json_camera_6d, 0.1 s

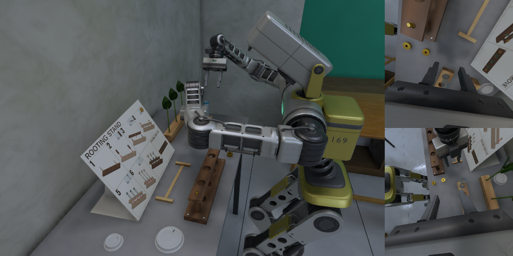R 93 -202 1170, -13 99 -5, -96 -12 27, 48. L 10 18 1105, 4 83 56, -99 -2 11, 48. Base. Camera 722, -4 -85 -52
{"right": {"position": [0.093, -0.202, 1.170], "rotation": [-0.261, -0.079, -0.962, -0.956, -0.117, 0.269], "gripper": 0.048}, "left": {"position": [0.010, 0.018, 1.105], "rotation": [-0.107, 0.563, -0.819, -0.993, -0.024, 0.113], "gripper": 0.048}, "base": [0.000, 0.000, 0.000]}

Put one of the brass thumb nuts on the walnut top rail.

{"right": {"position": [0.093, -0.202, 1.170], "rotation": [-0.261, -0.077, -0.962, -0.956, -0.117, 0.269], "gripper": 0.048}, "left": {"position": [0.057, 0.040, 1.126], "rotation": [-0.117, 0.540, -0.834, -0.992, -0.025, 0.124], "gripper": 0.048}, "base": [0.000, 0.000, 0.000]}
